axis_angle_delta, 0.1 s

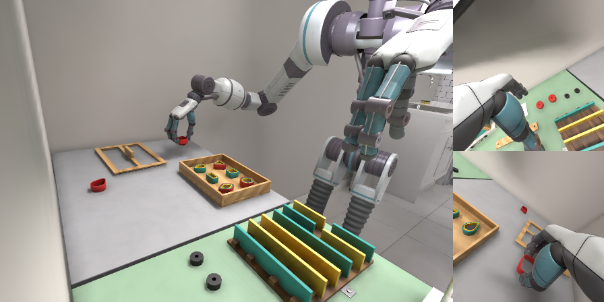R 469 -514 88, 0 -1 -100, 100 4 0, 41, tips 22 27 153, 34 89 154, 9 89 154. L 598 280 333, 0 0 -100, -100 0 0, 119, tips 22 14 152, 30 -130 154, 6 -130 154. Base. Camera 991 404 416, -61 -72 -34, -78 63 7

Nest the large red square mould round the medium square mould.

right position: -0.5 3.6 0.0; rotation: 0.07 0.00 1.00 10.0; gripper: 2.6; thumb: 0.0 0.9 -0.2; index: 0.0 -0.4 -0.1; middle: 0.0 -0.5 -0.1
left position: 0.0 0.0 0.0
base: 0.0 0.0 0.0
